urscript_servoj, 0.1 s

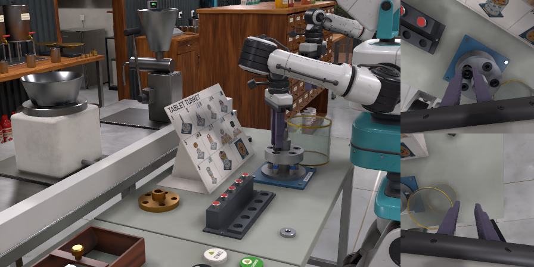R joints 119 73 -95 117 -72 106 -118, 360 -335 248, 0 0 -100, -26 -97 0, 35. L joints 107 21 -104 111 103 -77 125, 371 38 132, 0 -1 -100, 61 -79 0, 24. Torso joints 343. Base. Camera -76 1468 614, 43 -85 -29, -89 -45 -2
servoj([2.0730, 1.2692, -1.6618, 2.0456, -1.2526, 1.8423, -2.0678]) # right
rq_move(185) # right
servoj([1.8711, 0.3589, -1.8099, 1.9296, 1.7974, -1.3496, 2.1731]) # left
rq_move(207) # left
set_torso([0.343])
set_base([0.000, 0.000, 0.0000])

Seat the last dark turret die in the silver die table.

servoj([1.8684, 0.3579, -1.8142, 1.9314, 1.7903, -1.3475, 2.1755]) # left
rq_move(255) # left
set_base([0.000, 0.000, -0.0001])
